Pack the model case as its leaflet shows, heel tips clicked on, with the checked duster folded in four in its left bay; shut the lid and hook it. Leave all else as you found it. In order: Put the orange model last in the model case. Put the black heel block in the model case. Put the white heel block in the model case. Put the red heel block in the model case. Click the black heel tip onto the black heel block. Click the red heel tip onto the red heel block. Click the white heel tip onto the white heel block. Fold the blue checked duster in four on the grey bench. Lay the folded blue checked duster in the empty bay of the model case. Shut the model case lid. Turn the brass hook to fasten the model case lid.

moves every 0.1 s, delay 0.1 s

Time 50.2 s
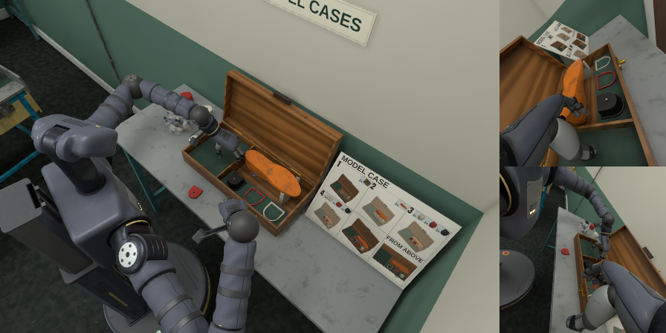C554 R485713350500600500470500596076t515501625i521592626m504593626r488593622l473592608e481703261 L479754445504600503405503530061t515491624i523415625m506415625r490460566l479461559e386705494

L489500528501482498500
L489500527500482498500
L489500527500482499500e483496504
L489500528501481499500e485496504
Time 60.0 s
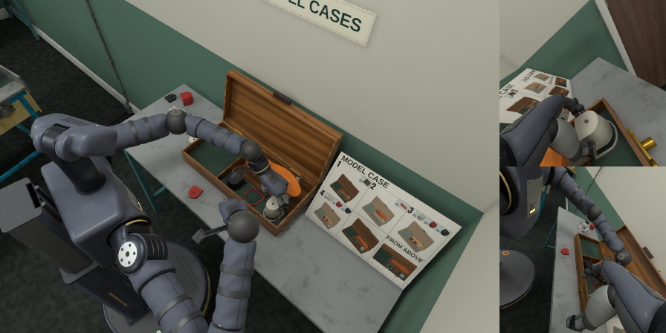C554 R485713350500600500470500596076t515501625i521592626m504593626r488593622l473592608e480702261 L524755393513598488428518567046t515484624i524423625m507423625r490458556l478458551e432714455

L500503500500499501500
L500506500
L500508500500499500500
L500508501500499500500
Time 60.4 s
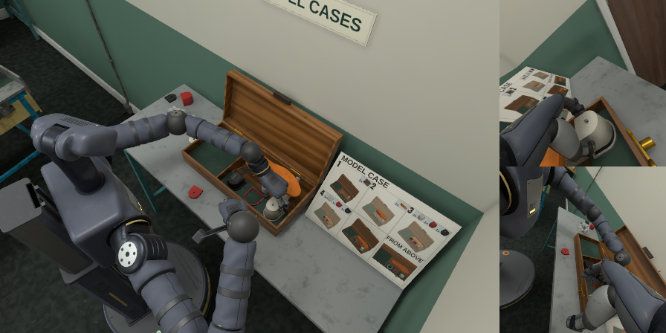C554 R485713350500600500470500596076t515501625i521592626m504593626r488593622l473592608e480702261 L524757393512598488428517567046t515484624i524423625m507423625r490458556l478458551e433715455

L500506501
L500504500
hold
hold
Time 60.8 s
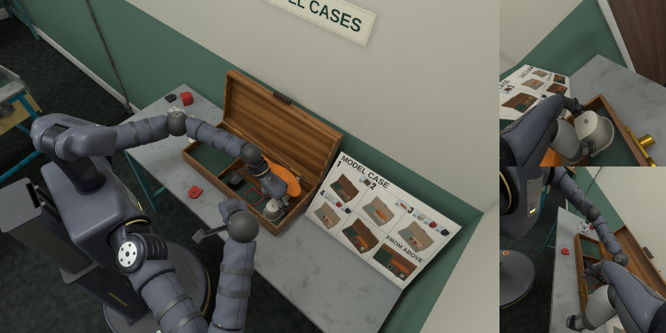C554 R485713350500600500470500596076t515501625i521592626m504593626r488593622l473592608e480702261 L524760393512598488427517566046t515484624i524423625m507423625r490458556l478458551e432716455

L500501499t502479496i499510499m500510498
Lt501493499i499503499m500503499
Lt500501500i500499500m500499500
Lt500502500i500498500m500498500
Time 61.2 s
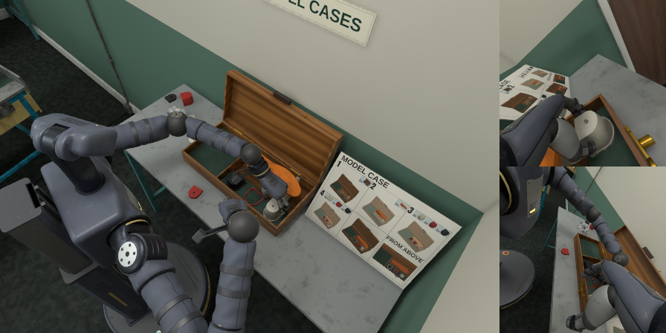C554 R485713350500600500470500596076t515501625i521592626m504593626r488593622l473592608e480702261 L524760393512599488427517566048t515485624i524423625m507422625r490458556l478458551e433716455

Lt500503500i500497500m500497500
Lt500504500i500496500m500496500
Lt501505500i500496500m500496500r500500503l501502503
Lt500502500i500498500r500501504l500501503
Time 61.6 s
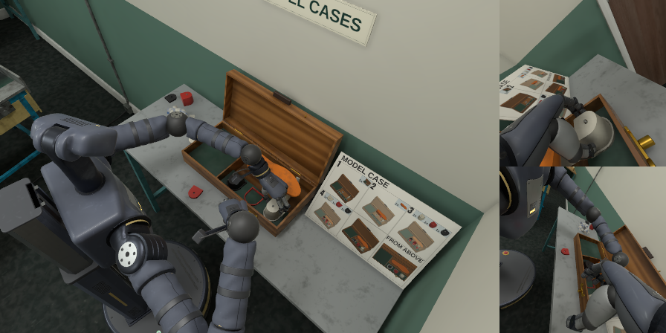C554 R485713350500600500470500596076t515501625i521592626m504593626r488593622l473592608e480702261 L524760393512599488427517566056t515489624i524419625m507418625r490458556l478458551e433716455

Lr500502507l501502506
Lt500499500r500500504l500501504
Lr500500504
Lt500499500l500500502
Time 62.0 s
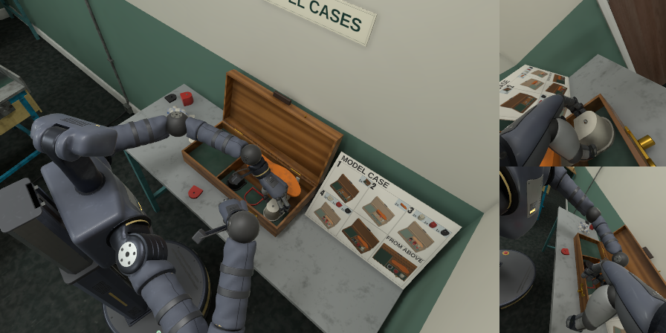C554 R485713350500600500470500596076t515501625i521592626m504593626r488593622l473592608e480702261 L524760393512598488427517566058t515490624i524417625m507417625r490459562l478460557e433716455

Lr500500502
L499497501t500502500i500497500m500498500r500500502l501500502
L498482503500499500500
L496467507500497500500r500501501
L488466519500491501500e487473524
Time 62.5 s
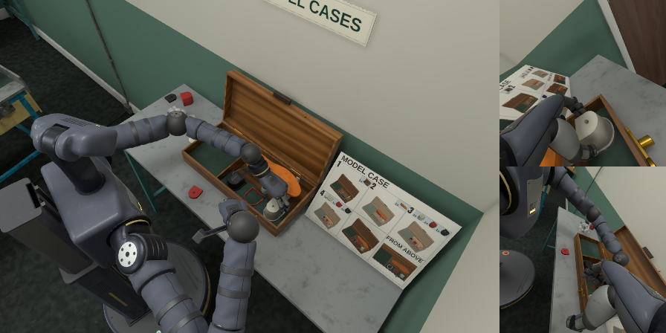C554 R485713350500600500470500596076t515501625i521592626m504593626r488593622l473592608e480702261 L524757394512598488427517566061t515491624i524415625m507415625r490459565l478461559e432715456

L479475531499485501500
L475487538499482501500
L474496539499482502500
L474500539499481502500
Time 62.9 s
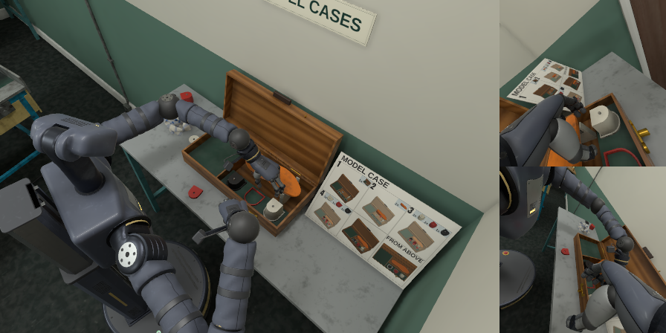C554 R485713350500600500470500596076t515501625i521592626m504593626r488593622l473592608e480702260 L516746405514598490415517550062t515492624i524415625m507415625r490460566l479460559e424705468

L474500539499481502500
L474500539499481502500e470493525
L474500540499481502500e469492523
L474500540499481502500
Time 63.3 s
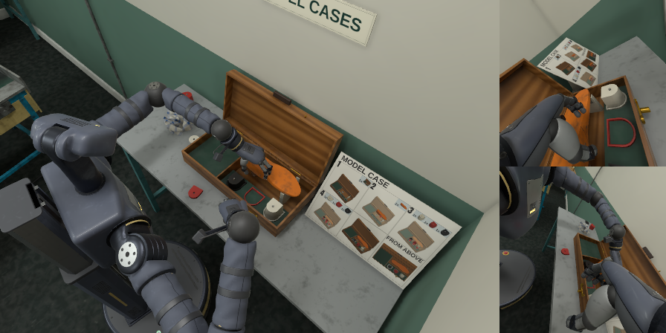C554 R485713350500600500470500596076t515501625i521592626m504593626r488593622l473592608e480702260 L505746422514599492404516524062t515492624i524415625m507415625r490460566l479460559e411702481

L475500539499481502500
L475500539499481502500
L475500539499481502500
L474500539499481502500e470496513
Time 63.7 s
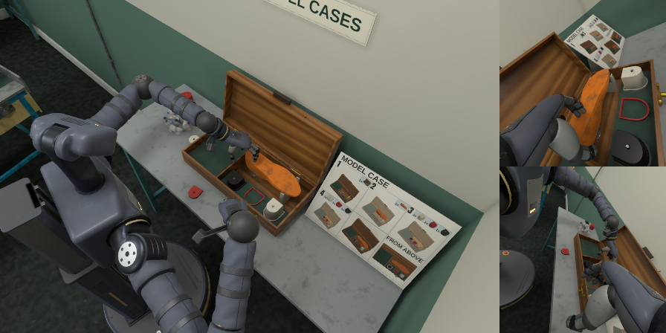C554 R485713350500600500470500596076t515501625i521592626m504593626r488593622l473592608e480702260 L494746439514599494401514496062t515492624i524415625m507415625r490460566l479460559e397701489

L474500539499481502500e471496511
L475500539499481502500e471497510
L475500539499481502500
L475500539500481502500
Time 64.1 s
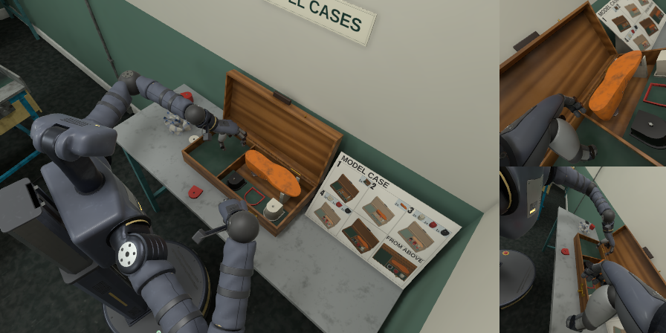C554 R485713350500600500470500596076t515501625i521592626m504593626r488593622l473592608e480702261 L483746456513599496406512468062t515492624i524415625m507415625r490460566l479460559e384700494

L474501539500482502500
L475500540499482502500
L475500540499481502500e477498503
L475500539499481502500e478495502
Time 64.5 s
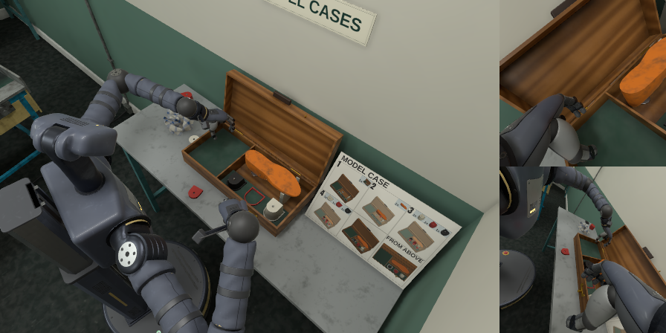C554 R485713350500600500470500596076t515501625i521592626m504593626r488593622l473592608e480702260 L471746473512599499418509443062t515492624i524415625m507415625r490460566l479460559e373701497

L474500539499481502500
L474499540499481502500
L475500540500481502500
L475500540500481502500
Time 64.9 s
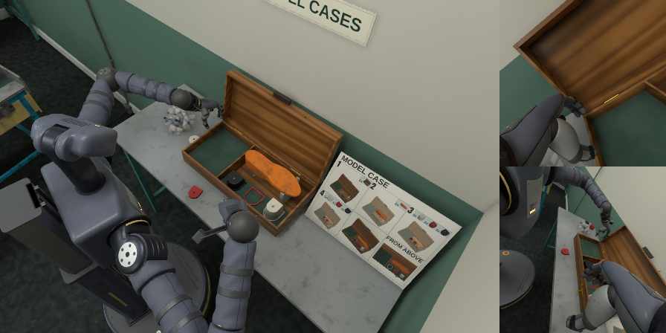C554 R485713350500600500470500596076t515501625i521592626m504593626r488593622l473592608e481703261 L460746490509600500438506422062t515492624i524415625m507415625r490460566l479460559e363700497

L475500539499481502500
L475500539499481502500e487496499
L475500539500481502500
L475499540500481501500
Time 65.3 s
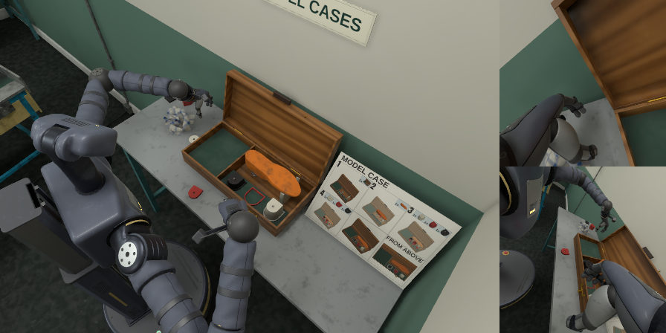C554 R485713350500600500470500596076t515501625i521592626m504593626r488593622l473592608e481703261 L449746507507600501462503408062t515492624i524415625m507415625r490460566l479460559e356700497

L475500540499481501500
L475500539499481502500
L474500539499481502500
L475500539500481502500e498499500
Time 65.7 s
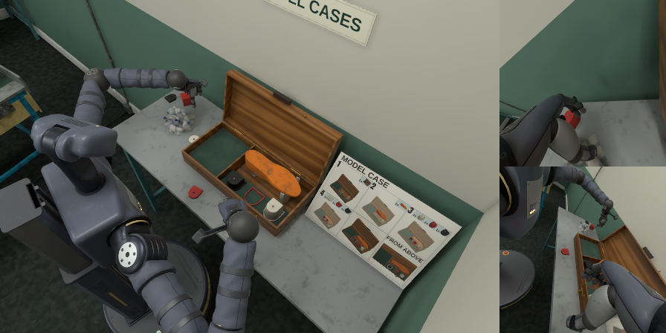C554 R485713350500600500470500596076t515501625i521592626m504593626r488593622l473592608e481703261 L438746525504600501490501401062t515492624i524415625m507415625r490460566l479460559e352701497

L475500540500481502500e501496500
L475501540499481502500
L475503539499482501500
L478513535500484501500
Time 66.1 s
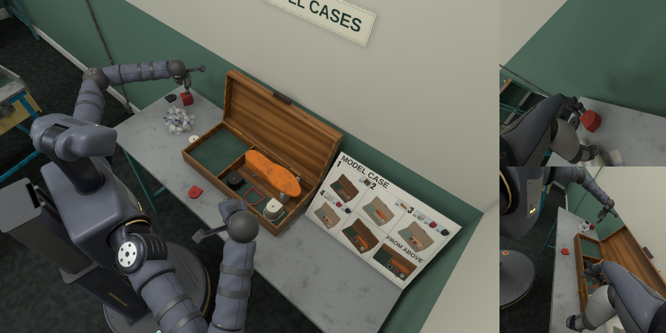C554 R485713350500600500470500596076t515501625i521592626m504593626r488593622l473592608e480703261 L426746542502600500518500402062t515492624i524415625m507415625r490460566l479460559e351700497

L481525530500486501500
L488532519500491501500
L495530508501496501500
L499518501
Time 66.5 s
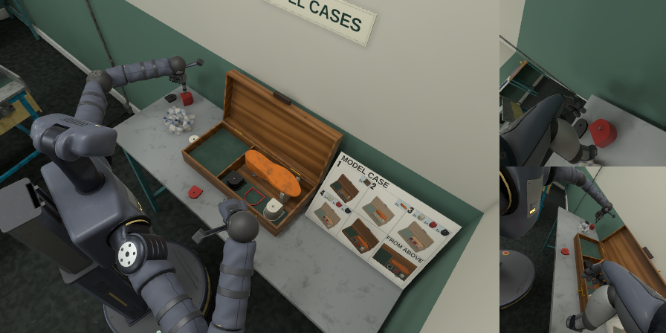C554 R485713350500600500470500596076t515501625i521592626m504593626r488593622l473592608e480703261 L418756554500600499537499407062t515492624i524415625m507415625r490460566l479460559e354703497

L500506499
hold
hold
L500507499
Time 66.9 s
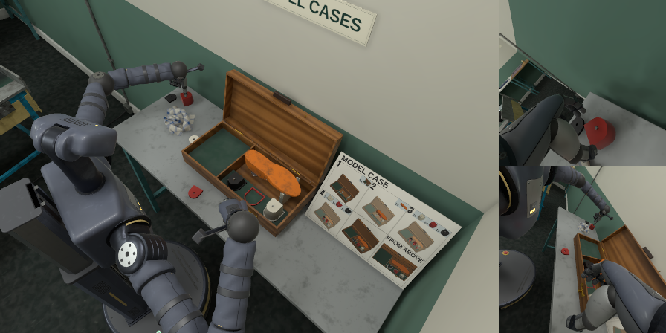C554 R485713350500600500470500596076t515501625i521592626m504593626r488593622l473592608e481703261 L418760554500600500538500408062t515492624i524415625m507415625r490460566l479460559e354705497

L500514499
L500518499e501504500
L500519500e502502500
L500517500
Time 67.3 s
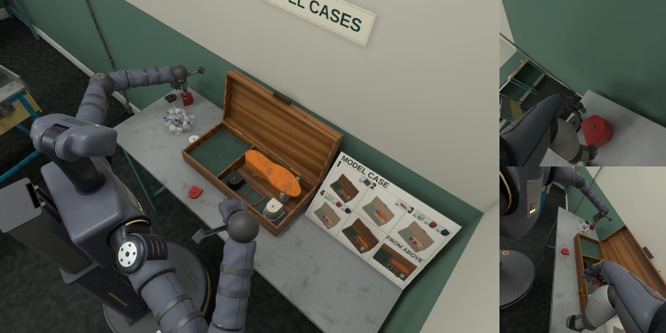C554 R485713350500600500470500596076t515501625i521592626m504593626r488593622l473592608e481703261 L418765554500600500538500408062t515492624i524415625m507415625r490460566l479460559e354706497

L500513500
L499507500
hold
hold
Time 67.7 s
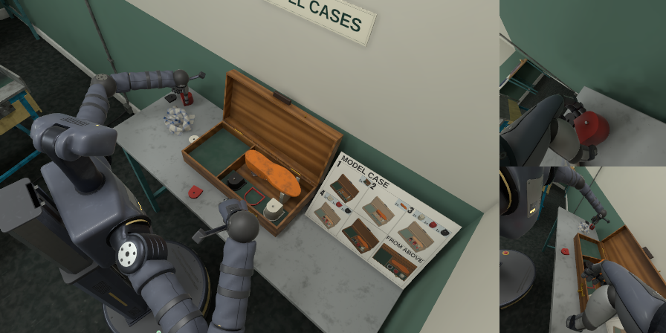C554 R485713350500600500470500596076t515501625i521592626m504593626r488593622l473592608e480702261 L418771554500600500538500408062t515492624i524415625m507415625r490460566l479460559e355708497

hold
Lt500495500i500506500m500505500
L500500500
Lt500495500m500505500
Lt500496500i500505500m500505500
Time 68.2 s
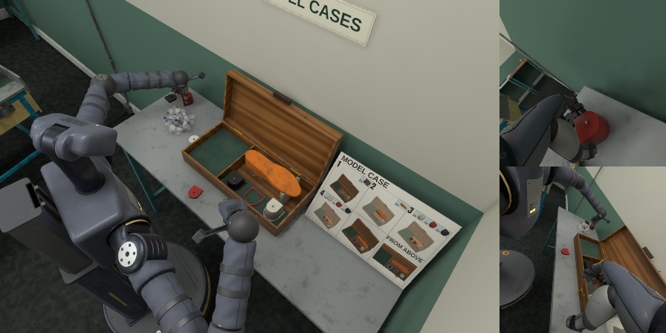C554 R485713350500600500470500596076t515501625i521592626m504593626r488593622l473592608e480702260 L418771554500600500538500408055t515488624i524419625m507418625r490460566l479460559e355708497

Lt500496500i500505500m500505500
Lt500501500i500505500m500505500
Lt500494499i500501500m500502499
Lt501483497i499505499m499505498r500500498l500500498
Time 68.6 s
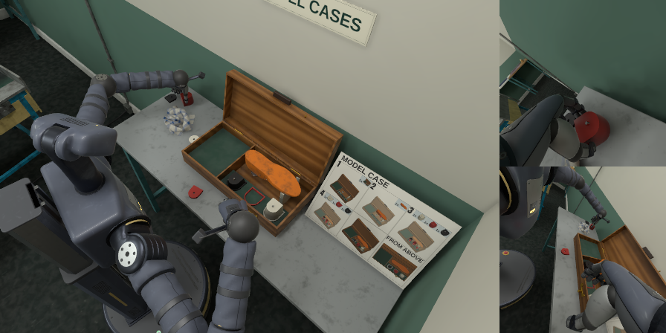C554 R485713350500600500470500596076t515501625i521592626m504593626r488593622l473592608e480702261 L418771554500600500538500408049t515487625i524423625m507423626r490460566l479460559e355708497

Lt502473495i499509499m499509497r500500497
Lt502474495i499512498m499512497l501500497
L500490500t502474495i499514498m500514497r500500497
L500473500r500500497l501499498
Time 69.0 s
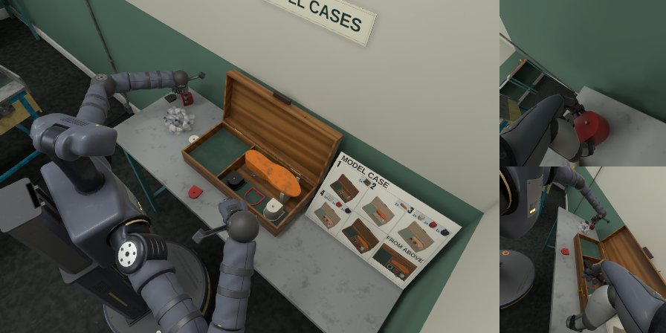C554 R485713350500600500470500596076t515501625i521592626m504593626r488593622l473592608e480702261 L418771554500600500538500408046t515484624i524422625m506422625r490460563l478460557e355708497

L500456500l501499498
L500447499r500500497l500500498
L503447494499503500500l500500498
L509452486499507500500e498482499
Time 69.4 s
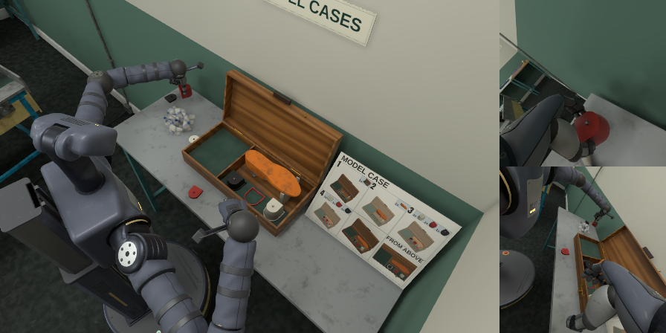C554 R485713350500600500470500596076t515501625i521592626m504593626r488593622l473592608e480702261 L418755554500600500538500408046t515484624i524423625m507423625r490460560l479460554e354703497

L514465477500512500500r500499498l500499498
L518481470500516500500
L520493466500518500500
L521498465500519500500t502473494r500499499l500499499
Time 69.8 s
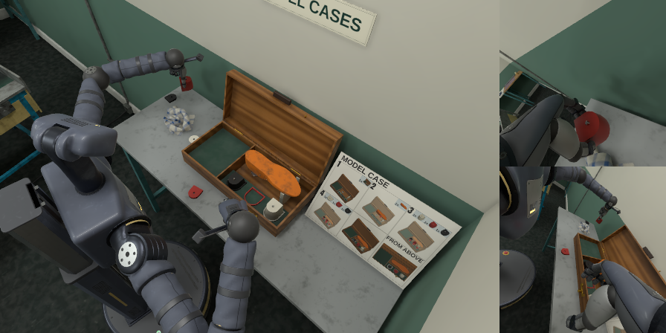C554 R485713350500600500470500596076t515501625i521592626m504593626r488593622l473592608e481703261 L424740545500600500522500403046t515484624i524423625m507423625r490459558l478459552e352698497

L521500465500519500500
L521500465500519500500
L521499465499519499500r500499499e502498500
L521499465499519499500e502497500
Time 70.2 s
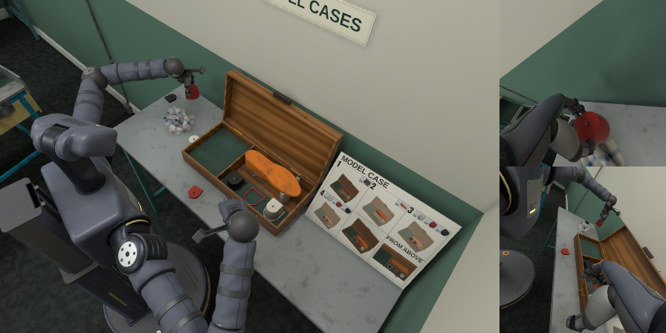C554 R485713350500600500470500596076t515501625i521592626m504593626r488593622l473592608e481703261 L433740530500600501494501400046t515484624i524423625m507423625r490458557l478458551e351699497

L521499465500519500500e504496500
L521500465500519500500
L521499465500519500500
L521499465499519500500
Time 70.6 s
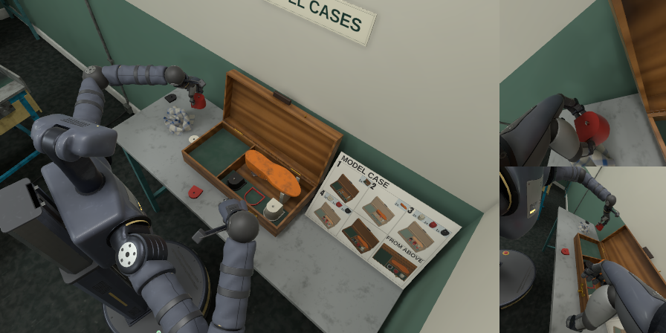C554 R485713350500600500470500596076t515501625i521592626m504593626r488593622l473592608e481703261 L442739515500600500466500406046t515484624i524423625m507423625r490458556l478458551e352697497

L521499465499519500500
L521500465500519499500
L521500465500519499500
L521500465500519500500e515496500
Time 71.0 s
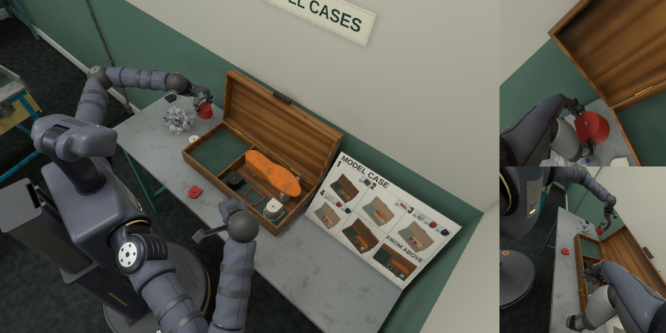C554 R485713350500600500470500596076t515501625i521592626m504593626r488593622l473592608e481703261 L451739500500600500441500419046t515484624i524423625m507423625r490458556l478458551e357698497

L521499465500519500500
L521499465500518500500
L521500465499518500500
L521499465499519499500
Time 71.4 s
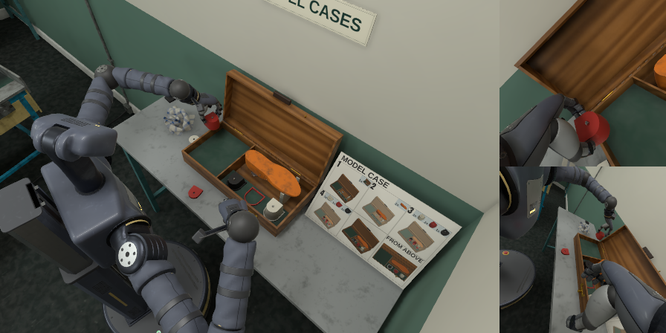C554 R485713350500600500470500596076t515501625i521592626m504593626r488593622l473592608e481703261 L460739485500600501421500439046t515484624i524423625m507423625r490458556l478458551e364697497

L520499465500519499500
L520499465500519500500e521496497
L521500465500519500500
L521499466500519499500
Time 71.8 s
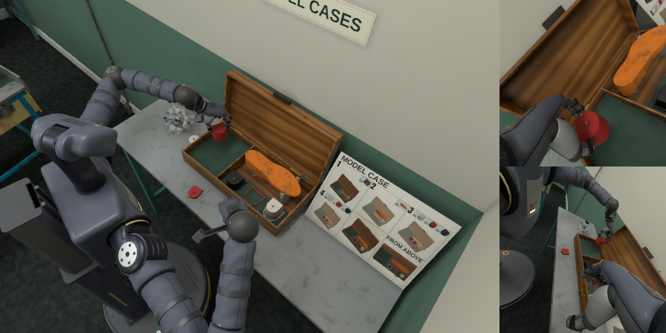C554 R485713350500600500470500596076t515501625i521592626m504593626r488593622l473592608e481703261 L469739470500600500407500463046t515484624i524423625m507423625r490458556l478458551e374696496

L521500465499519500500
L521499466499518500500
L521499465500518499500
L521499465500519499500e526500491
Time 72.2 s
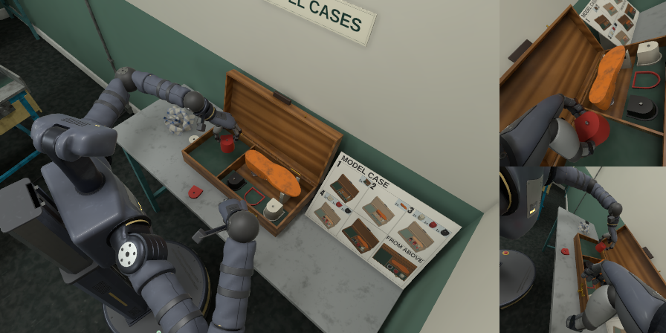C554 R485713350500600500470500596076t515501625i521592626m504593626r488593622l473592608e481703261 L479739455500600500400500491046t515484624i524423625m507423625r490458556l478458551e385697494

L521500465500519500500e528500489
L520500465500519500500e529501487
L520500465500519500500e528502486
L521499465499519499500e529503484
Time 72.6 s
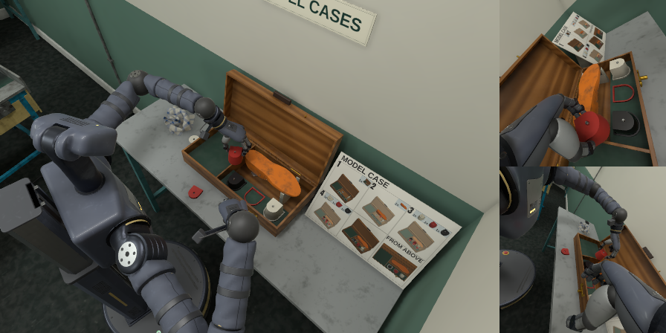C554 R485713350500600500470500596076t515501625i521592626m504593626r488593622l473592608e480702261 L488739440500600500402500519046t515484624i524423625m507423625r490458556l478458551e397697489

L521499465499518499500
L521499465500518499500
L520501465500519500500
L520504466500519500500
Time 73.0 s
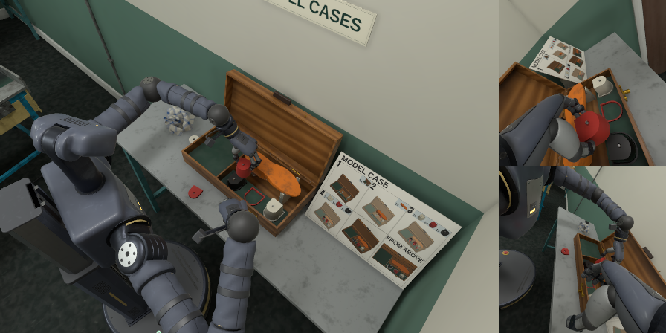C554 R485713350500600500470500596076t515501625i521592626m504593626r488593622l473592608e481702261 L497739425501600500411501546046t515484624i524423625m507423625r490458556l478458551e410699481

L518515470500517500500
L514531477500513499500
L509539486500508499500e511521488
L503537495e504518495
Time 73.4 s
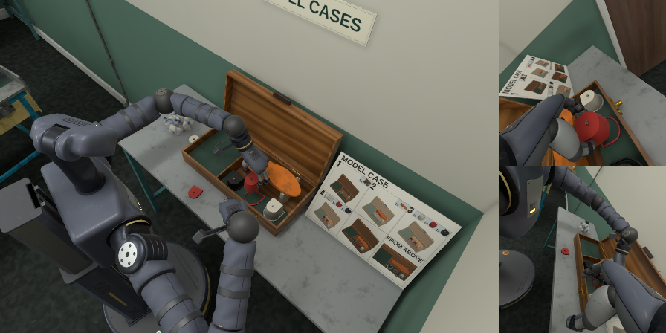C554 R485713350500600500470500596076t515501625i521592626m504593626r488593622l473592608e481702261 L505746412500600500425500566046t515484624i524423625m507423625r490458556l478458551e421706471

L500525499e500513499
L499512500e498508501
Le499499501
hold
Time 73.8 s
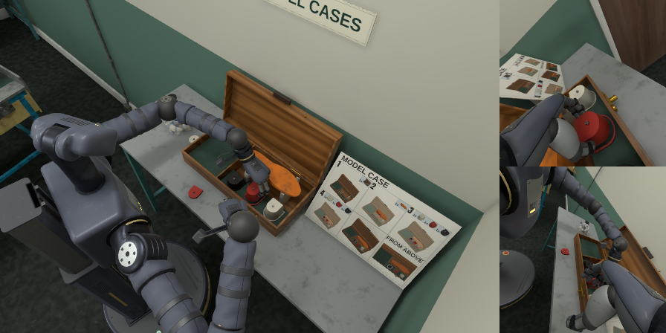C554 R485713350500600500470500596076t515501625i521592626m504593626r488593622l473592608e480702260 L506758410501600500427501568046t515484624i524423625m507423625r490458556l478458551e422711470

hold
L500503500
L500506500
L499508499
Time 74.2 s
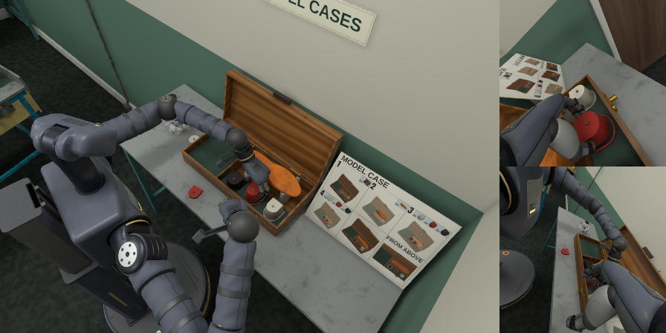C554 R485713350500600500470500596076t515501625i521592626m504593626r488593622l473592608e480703261 L506758410501600500427501568046t515484624i524423625m507423625r490458556l478458551e422711470

L499507499
L500506500
L500505500
hold
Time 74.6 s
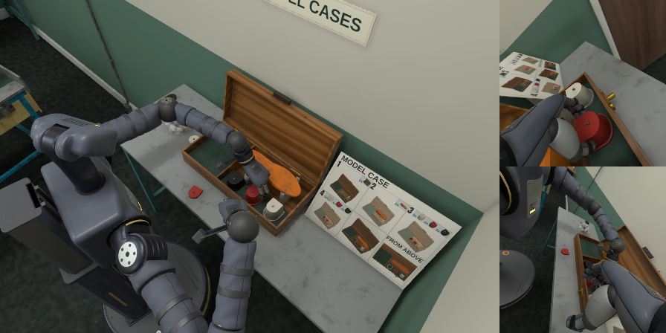C554 R485713350500600500470500596076t515501625i521592626m504593626r488593622l473592608e481703261 L506761410501600500427501568046t515484624i524423625m507423625r490458556l478458551e422713470

hold
hold
L500500500t501486498i499507499m500507498
Lt499500500i500501500m500501500
Lt500501500i500498500m500499500
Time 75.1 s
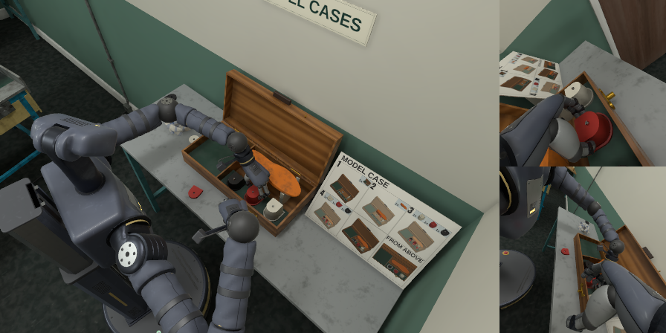C554 R485713350500600500470500596076t515501625i521592626m504593626r488593622l473592608e481703261 L506762410501600500427501568047t515485624i524423625m507423625r490458556l478458551e422713470

Lt500502500i500497500m500497500
Lt500503500i500496500m500496500
Lt500505500i500495500m500495500r500501502l500501501
Lt500503500r500503503l501502505
Lr500502506l500501503
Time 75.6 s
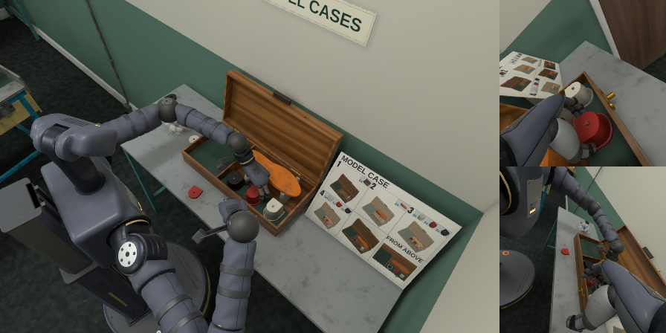C554 R485713350500600500470500596076t515501625i521592626m504593626r488593622l473592608e480703261 L506762410501600500427501568056t515489624i524419625m507419626r490458557l478458551e422713470

Lr500501504l501502504
Lr500500503l501502503
Lr500500502
Lr500500502l500500502
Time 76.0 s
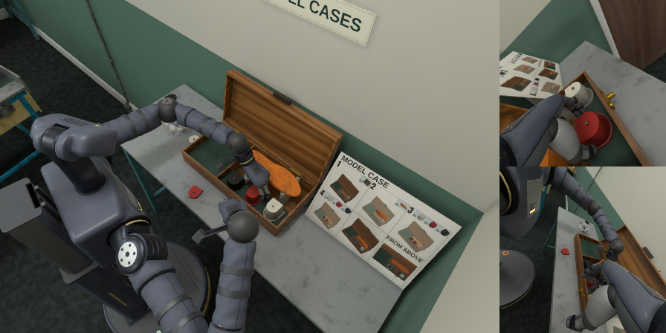C554 R485713350500600500470500596076t515501625i521592626m504593626r488593622l473592608e480703261 L506762410501600500427501568059t514491624i524416625m507417626r490460562l479461556e422713470

Lr500500502
L499490501r500500502l500500501
L499473502499499500500l500500501
L495463507499496500500r500500501l500500501
